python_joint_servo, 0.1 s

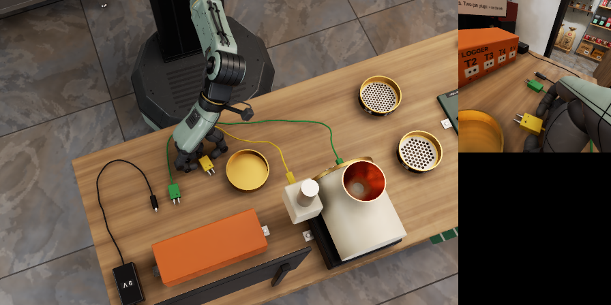R joints 3 4 106 -31 -81 78, 602 -121 -2, 34 7 -94, 22 -98 0, 23, tips 22 27 128, 23 85 130, 8 52 90, -13 48 80. Torso joints 665. Base. Camera 1010 -159 1187, -33 8 -94, 30 95 -2
arm.servo_j([0.056, 0.071, 1.842, -0.537, -1.414, 1.358])
arm.gripper.move(0.023)
arm.move_thumb(0.022, 0.027, 0.128)
arm.move_index(0.023, 0.085, 0.130)
arm.move_middle(0.008, 0.052, 0.090)
arm.move_ring(-0.013, 0.048, 0.080)
torso.move(0.665)
base.move(0.000, 0.000, 0.000)

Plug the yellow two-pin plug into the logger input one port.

arm.servo_j([0.056, 0.070, 1.842, -0.536, -1.413, 1.358])
arm.gripper.move(0.016)
arm.move_thumb(0.022, 0.032, 0.128)
arm.move_index(0.023, 0.080, 0.130)
